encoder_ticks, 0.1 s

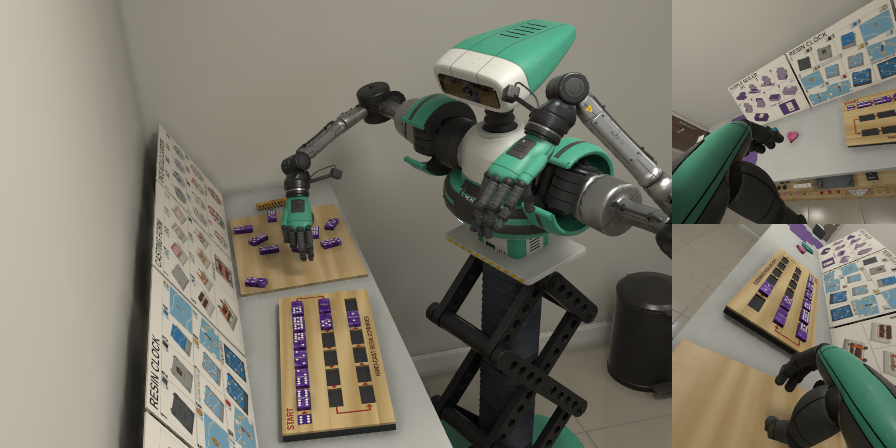R joints 93 103 -101 122 113 -50 -50, 353 -329 67, 0 4 -100, 56 83 4, 36, tips 15 21 124, 24 72 125, 6 73 125, -10 41 66, -22 39 59. L joints 115 83 -54 119 97 -107 37, 340 332 418, 3 -1 -100, -100 -1 -3, 96, tips 15 12 123, 21 -106 124, 4 -106 125, -13 -107 122, -28 -104 102. Torso joints 288. Base. Camera 1133 1118 992, -46 -76 -46, -84 54 -7
3105,3223,897,3441,3338,1475,1484,36,15,21,124,24,72,125,6,73,125,-10,41,66,-22,39,59,3359,2997,1434,3405,3154,833,2468,96,15,12,123,21,-106,124,4,-106,125,-13,-107,122,-28,-104,102,288,0,0,2048

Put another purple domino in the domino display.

3123,3295,883,3403,3434,1327,1230,37,15,21,124,24,72,125,6,73,125,-10,41,66,-21,39,59,3358,2999,1433,3407,3154,835,2467,96,15,12,123,21,-106,124,4,-106,125,-13,-107,122,-28,-104,102,289,0,0,2048
